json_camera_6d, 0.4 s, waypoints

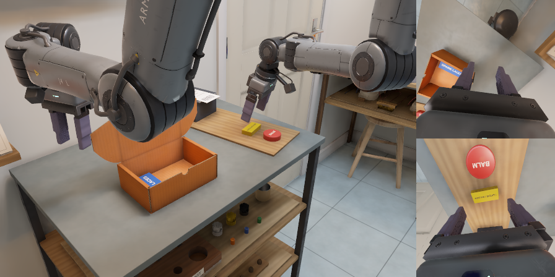R 145 -86 1076, -20 78 59, -56 40 -73, 94. L -293 2 739, -2 89 45, -92 -19 34, 50. Base. Camera 522, -2 -88 -48
{"right": {"position": [0.145, -0.086, 1.076], "rotation": [0.806, 0.475, -0.354, -0.557, 0.404, -0.726], "gripper": 0.094}, "left": {"position": [-0.293, 0.002, 0.739], "rotation": [-0.395, 0.403, -0.826, -0.919, -0.194, 0.344], "gripper": 0.050}, "base": [0.000, 0.000, 0.000]}

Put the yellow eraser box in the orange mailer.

{"right": {"position": [0.143, -0.039, 1.101], "rotation": [0.812, 0.470, -0.347, -0.549, 0.413, -0.726], "gripper": 0.094}, "left": {"position": [-0.293, 0.002, 0.739], "rotation": [-0.395, 0.403, -0.826, -0.919, -0.194, 0.344], "gripper": 0.050}, "base": [0.000, 0.000, 0.000]}
